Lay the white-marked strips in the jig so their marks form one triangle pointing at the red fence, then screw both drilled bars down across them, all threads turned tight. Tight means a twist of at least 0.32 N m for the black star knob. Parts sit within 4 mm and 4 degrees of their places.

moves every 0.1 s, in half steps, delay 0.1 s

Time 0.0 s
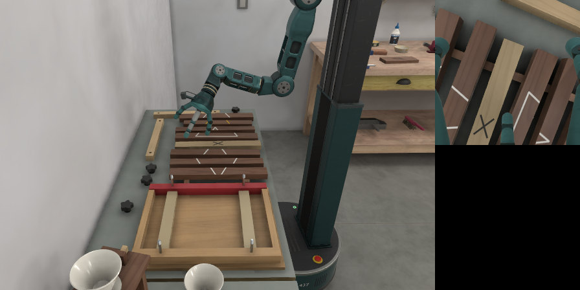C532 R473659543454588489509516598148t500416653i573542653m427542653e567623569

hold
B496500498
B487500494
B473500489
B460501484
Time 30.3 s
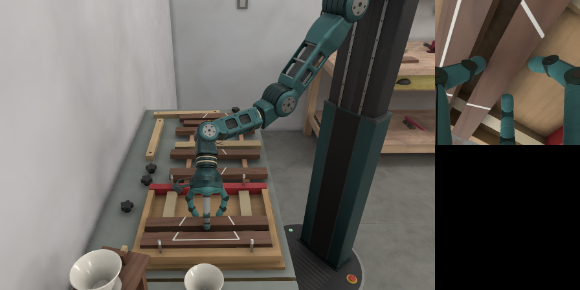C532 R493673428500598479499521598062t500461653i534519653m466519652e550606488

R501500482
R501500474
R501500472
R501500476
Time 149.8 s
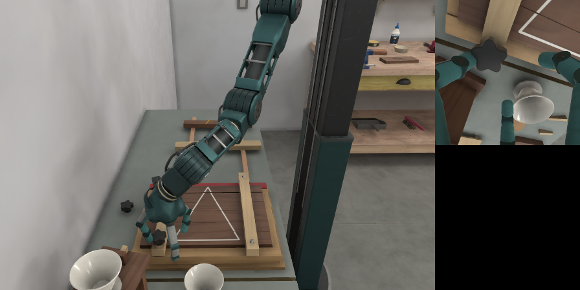C532 R470659395500600500599500484088t500447653i544526652m456526652e519596452

R554502519
R551502485t500504500
R538502460t500507500
R513500441t500509500
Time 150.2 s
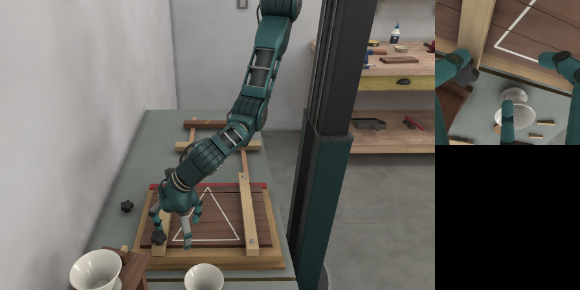C532 R479660402500600501599500483091t500441653i544526652m456526652e524604458

R487500427t500509500
R459498431t500504500
R441502471
R443504515t500492501
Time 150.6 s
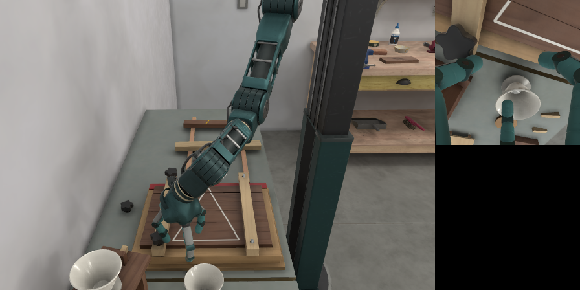C532 R477660391500600501598500483080t500459651i544526652m456526652e520591447

R460500548t500488501
R486500568t500486501
R513502573t500488500
R541502555t500496500
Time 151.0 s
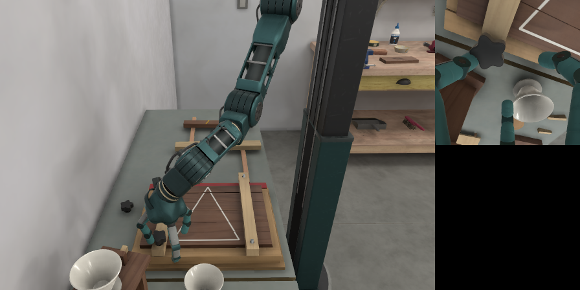C532 R471660395500600499599500486088t500447653i544526652m456526652e519597452

R556502521t500503500
R552500479t500508501
R530500451t500508500
R506500435t500515501
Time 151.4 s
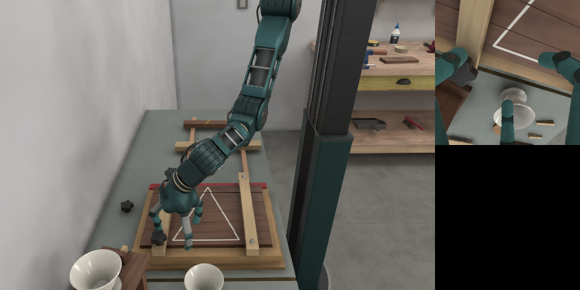C532 R479660401500600500599500483096t500435652i544526652m456526652e524603457

R487498425t500521501
R469498429t500523500
R500508482502500500500t500518500i504502500m496502500 B500500500
R510510481502498500500t500515499
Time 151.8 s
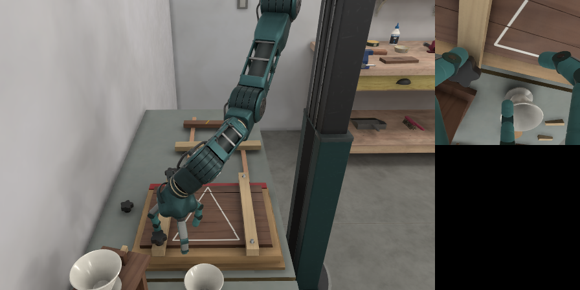C532 R476660400500600504597501474091t500442653i544526652m455526652e521595450

R508512477t500514499
Rt500514499
Rt500514500
R504502482
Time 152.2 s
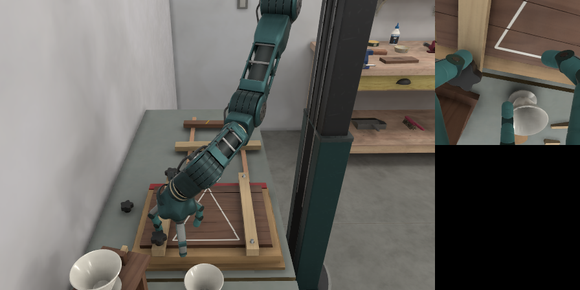C532 R477661400499600506596503472095t500443652i548528652m452528652e522596450

hold
R506498479t500514500
R508490479
R506482481
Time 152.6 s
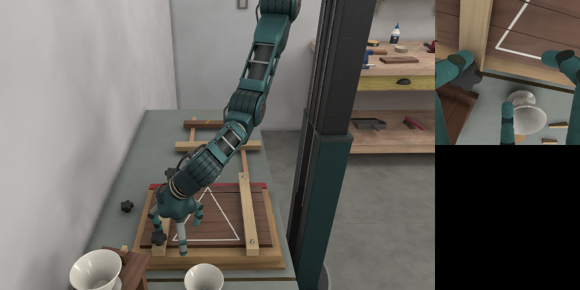C532 R477661401499600507596502473095t500444653i548528652m452528652e522597451

R504476482
R504474480
R506470479t500514498
R506470479
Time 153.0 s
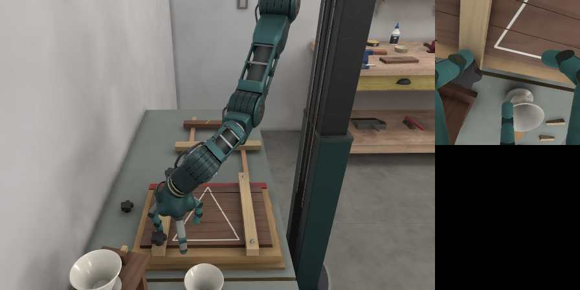C532 R477659401502600507596500473095t500444654i548528652m452528652e522597451

Rt500515497
hold
hold
hold
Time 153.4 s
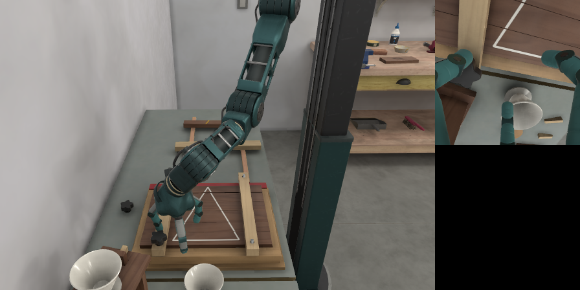C532 R477659401504600507596498474095t500444653i548528652m452528652e521597452

Rt500516497
hold
Rt500516496
hold
R502476480t500505499i497498500m504498500
R494474476495492511500t500506500i494497500m506497500
R484476475493490511500t500511499i488493499m512493499
R475476474493488511500t500517498i482490497m518490497
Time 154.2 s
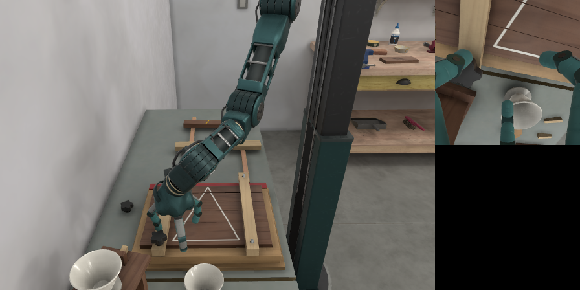C532 R476659401504600506597498475085t500445653i542524652m458524652e521596452

R469476471491488511500t500516498i484491497m516491497
R467476467491488513500t500500499i508505501m492505501
R466476463491488513500
R464476461489486513500t500491499
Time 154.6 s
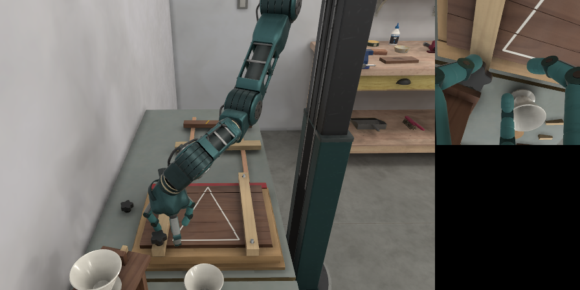C532 R471657399500600502598500479076t500452652i539523652m461523652e519595451

R472494479495488507500
R473504495496492504500t500499500
R474500500496494502500
R480504504496496502500
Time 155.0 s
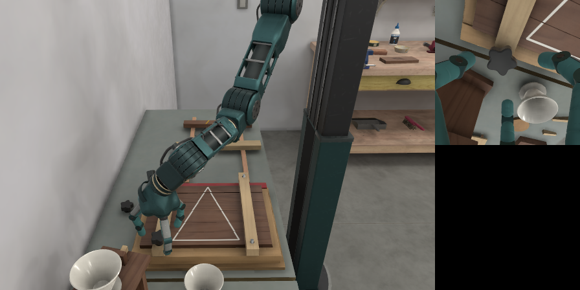C532 R466656395497600500599503484087t500447652i544525652m456525652e517594451

R488506501t500501500
hold
R501500494500498500500
R502500498
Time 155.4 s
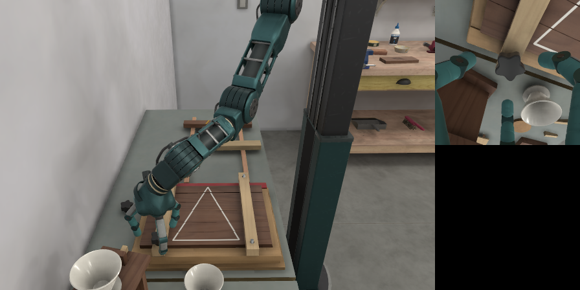C532 R464657396496600498599503486086t500448652i544526652m456525652e516594451

hold
hold
hold
R500502502500484500500t500502500i498499500m502499500
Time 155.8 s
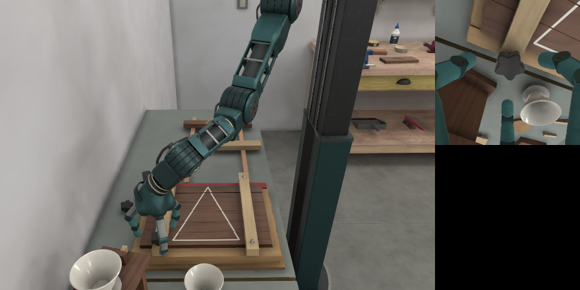C532 R464657396496600498599503486086t500448652i544526652m456525652e516594451

R498506502502466500500t500507500i494496500m506496500
R499510506502454498500t500512500i490494500m510494500
R497508508502448498500t500512500i490494500m510494500
R497510510502444498500t500511500i490494500m510494500
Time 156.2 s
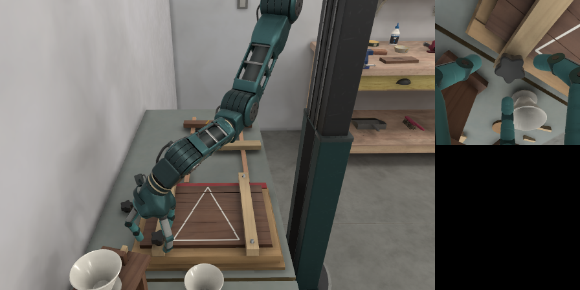C532 R463659397498600499598502517066t500459652i536521652m464521652e517599457

R499510506502446498500t500502500i497498500m503498500
R499508506502456498500t500507499i490495498m509495498
R498504504500466498500t500504500i497498500m503498500
R498504502500482500500t500504499i495497499m505497499
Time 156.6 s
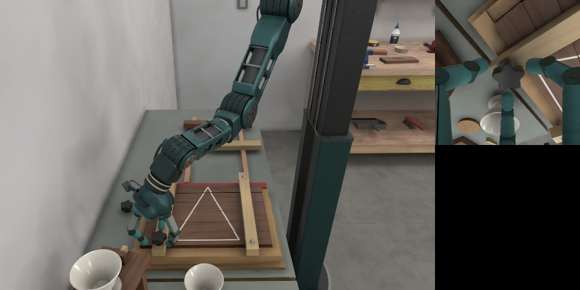C532 R463660398500600500587500549048t500467652i527516651m473516651e516603461

R500502502500494500500t500509498i489494497m511493497
Rt500501500i499499500m501499500
Rt500498502i504502502m496502502
Rt500498502i503502502m496502502
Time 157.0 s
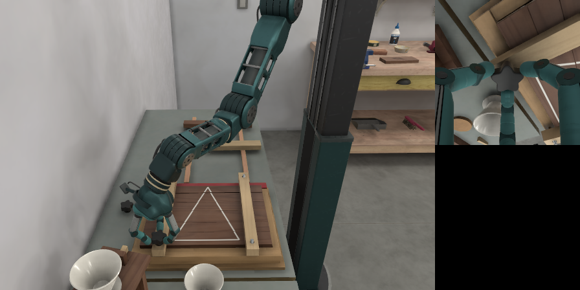C532 R463661398500600500586500551042t500470652i525514652m476514651e516603462

Rt500503501
Rt500505500
Rt500505500
Rt500505500
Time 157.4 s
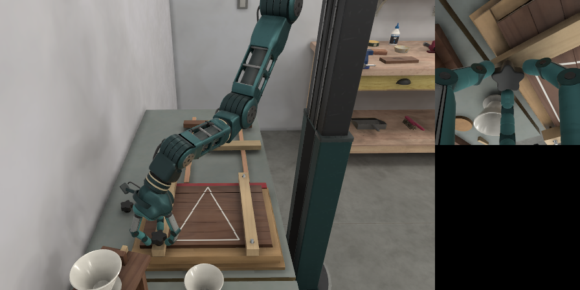C532 R463661398500600500586500551042t500474653i527515653m474515652e516603462

Rt500506498i491495497m508496498
Rt500518491i476486488m522487489
Rt500528484i466480477m533481478
R502498500500504500500t500529483i465480476m532481477
R502498500500522500500i467481477
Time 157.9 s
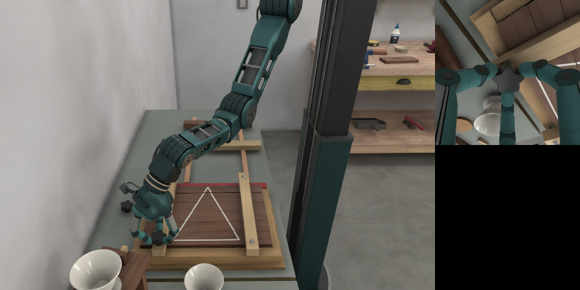C532 R463661398500600500586500551031t500477651i522512651m480512650e516603462

R504496500500546500500
R504496500500572500500
R504498500500590500500
R504496500500574502500
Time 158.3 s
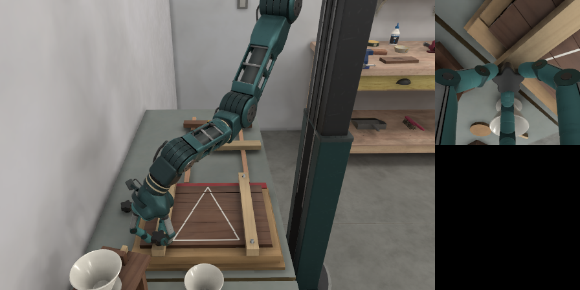C532 R463661399500600500599500515031t500478651i521512651m479512650e515598456

R504496496498550502500t500525486
R503496492500530500500
hold
R496496496500512500500t500529484i470483479m530482478
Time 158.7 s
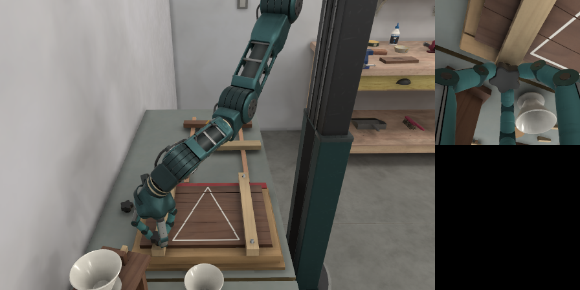C532 R464661399500600500599500489030t500475651i519511650m481511650e515594452

R496496498
Rt500530484m529482478
Rm529481479
Rt500523489i477486486m523485485
